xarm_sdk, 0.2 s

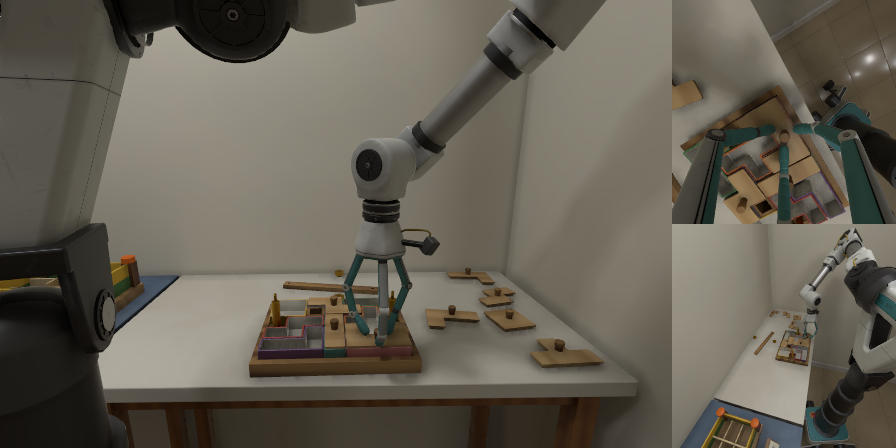R 136 -418 60, 0 1 -100, -22 97 1, 31, tips 0 -22 200, 19 11 200, -18 11 200. Base. Camera -336 -196 382, 93 -29 -24, -30 -95 -1
arm.set_servo_cartesian([135.9, -418.5, 60.1, 179.5, 0.1, -167.1])
arm.set_gripper_position(150)
arm.move_thumb(0.0, -21.9, 199.6)
arm.move_index(19.2, 11.1, 199.7)
arm.move_middle(-18.4, 10.8, 199.5)
base.move(0.0, 0.0, 0.0)

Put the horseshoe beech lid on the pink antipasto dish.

arm.set_servo_cartesian([142.0, -423.0, 88.1, 179.5, 0.1, -165.6])
arm.set_gripper_position(151)
arm.move_thumb(0.0, -22.3, 199.7)
arm.move_index(19.1, 10.7, 199.9)
arm.move_middle(-18.3, 10.8, 199.7)
base.move(0.0, -0.1, 0.0)
